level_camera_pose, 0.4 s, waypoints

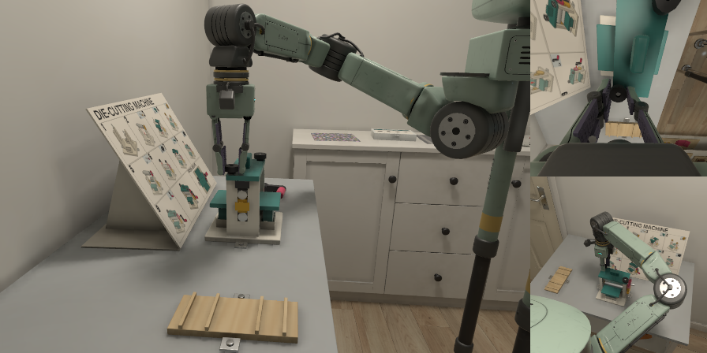R -61 178 698, 0 100 1, 100 0 -2, 25. Base. Camera 1118, 0 28 96, 100 -2 0
R485544425500600501600500498025 B500500500

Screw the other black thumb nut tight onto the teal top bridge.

R485544425500600500565500424017
